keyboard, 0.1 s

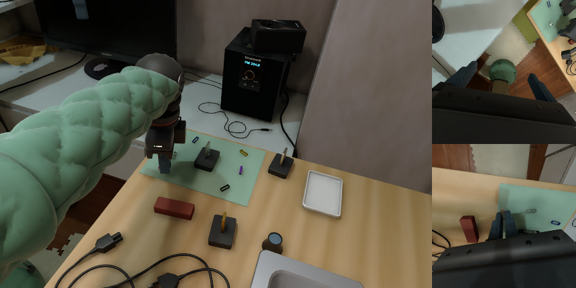R -83 483 470, 0 100 0, 0 0 100, 7. L -264 223 682, 0 100 0, 23 0 -97, 110. Camera 516, 4 66 75, 100 -5 0

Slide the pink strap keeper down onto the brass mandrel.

R> r8 e3 x7
